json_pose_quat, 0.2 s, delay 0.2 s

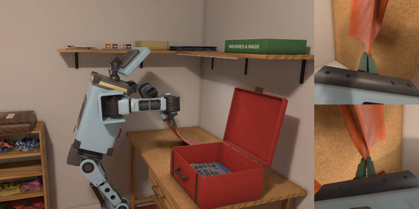R 499 -5 209, 47 -1 -88, 88 -1 47, 6. L 483 217 235, 47 0 -88, -88 0 -47, 3. Base. Camera -150 -1794 767, 27 94 -21, 96 -27 2
{"right": {"position": [0.499, -0.005, 0.209], "rotation": [0.175, 0.689, 0.683, 0.170], "gripper": 0.006}, "left": {"position": [0.483, 0.217, 0.235], "rotation": [0.171, -0.685, 0.687, -0.174], "gripper": 0.003}, "base": [0.000, 0.000, 0.000]}

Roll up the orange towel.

{"right": {"position": [0.501, -0.005, 0.208], "rotation": [0.174, 0.689, 0.683, 0.169]}, "left": {"position": [0.485, 0.217, 0.234], "rotation": [0.169, -0.686, 0.687, -0.172], "gripper": 0.000}, "base": [-0.037, -0.002, 0.000]}
